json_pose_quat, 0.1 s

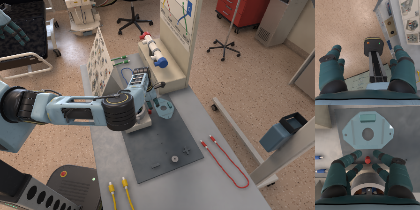R 384 -547 80, 10 -16 -98, -87 -50 0, 23, tips 18 -20 132, 19 20 131, -19 19 131, -19 -20 131. L 446 138 356, 0 0 -100, 0 -100 0, 112, tips 19 66 131, 19 -66 131, -19 -66 131, -19 66 131. Base. Camera -233 -677 848, 62 10 -78, 16 -99 0
{"right": {"position": [0.384, -0.547, 0.080], "rotation": [0.048, 0.861, -0.499, 0.083], "gripper": 0.023, "thumb": [0.018, -0.020, 0.132], "index": [0.019, 0.020, 0.131], "middle": [-0.019, 0.019, 0.131], "ring": [-0.019, -0.020, 0.131]}, "left": {"position": [0.446, 0.138, 0.356], "rotation": [0.001, -1.000, 0.000, 0.001], "gripper": 0.112, "thumb": [0.019, 0.066, 0.131], "index": [0.019, -0.066, 0.131], "middle": [-0.019, -0.066, 0.131], "ring": [-0.019, 0.066, 0.131]}, "base": [0.000, 0.000, 0.000]}

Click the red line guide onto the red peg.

{"right": {"position": [0.385, -0.547, 0.069], "rotation": [0.047, 0.865, -0.492, 0.086], "index": [0.019, 0.019, 0.132], "ring": [-0.019, -0.020, 0.132]}, "left": {"rotation": [0.000, -1.000, 0.000, 0.000]}}
